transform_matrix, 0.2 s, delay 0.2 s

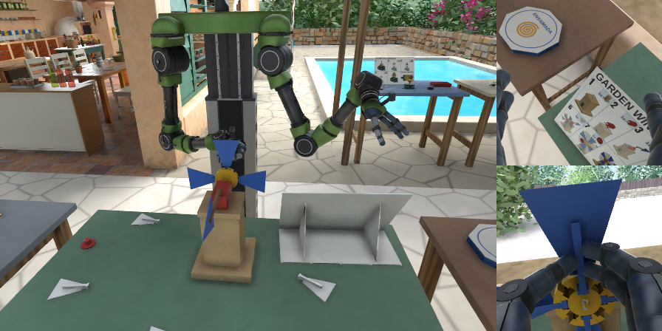R 451 73 348, 99 -6 11, -6 -100 -1, 2, tips 0 -9 144, 12 10 146, -12 10 146. L 380 632 410, 54 50 -68, 72 -69 6, 126, tips 0 75 145, 12 -74 147, -12 -74 147. Base. Camera 1417 260 797, -89 -11 -44, -11 99 -2
right matrix: -0.112 -0.058 0.992 0.451 -0.007 -0.998 -0.059 0.073 0.994 -0.014 0.111 0.348; gripper: 0.002; thumb: 0.000 -0.009 0.144; index: 0.012 0.010 0.146; middle: -0.012 0.010 0.146
left matrix: 0.434 0.723 0.537 0.380 0.525 -0.688 0.502 0.632 0.732 0.064 -0.678 0.410; gripper: 0.126; thumb: 0.000 0.075 0.145; index: 0.012 -0.074 0.147; middle: -0.012 -0.074 0.147
base: 0.000 0.000 0.000

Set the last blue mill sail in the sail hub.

right matrix: -0.031 -0.059 0.998 0.457 -0.012 -0.998 -0.060 0.073 0.999 -0.014 0.030 0.350; gripper: 0.000; thumb: 0.000 0.008 0.136; index: 0.012 -0.006 0.139; middle: -0.012 -0.006 0.138
left matrix: 0.435 0.723 0.537 0.380 0.524 -0.688 0.502 0.633 0.732 0.063 -0.678 0.410
